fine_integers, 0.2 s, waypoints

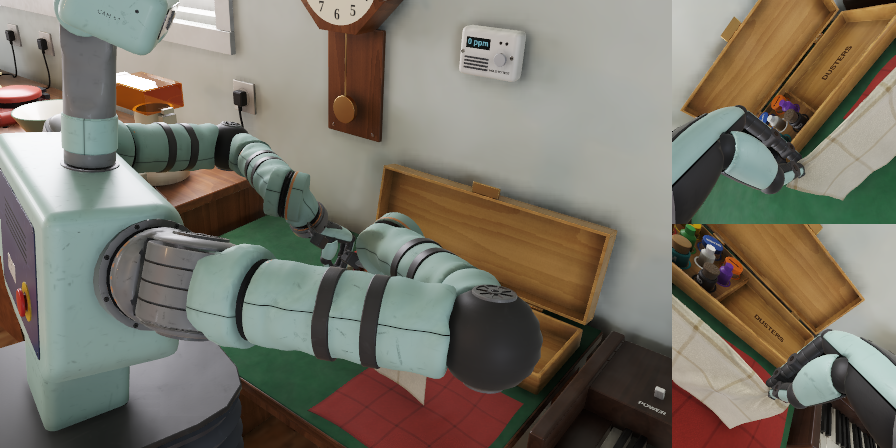R 457 -192 156, 0 0 -100, 99 13 0, 0, tips 11 35 104, 18 38 104, 4 42 106. L 432 7 156, -1 0 -100, -99 -13 1, 0, tips 15 -29 103, 18 -41 105, 4 -35 104. Base. Camera -114 -783 733, 51 74 -45, 83 -56 0
45662,-19171,15632,-20727,-23589,-26,0,1060,3484,10432,1807,3834,10419,411,4226,10578,43169,711,15602,23629,-20696,-121,0,1457,-2905,10350,1837,-4060,10496,372,-3494,10355,0,0,0

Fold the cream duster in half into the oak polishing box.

47494,-21212,15742,-20420,-23887,28,57,1722,6733,8556,1419,1830,9188,454,3037,9929,44422,-1353,15707,23902,-20390,-25,0,1664,-5866,8870,1458,-1793,9108,428,-2763,9877,0,-4,-1
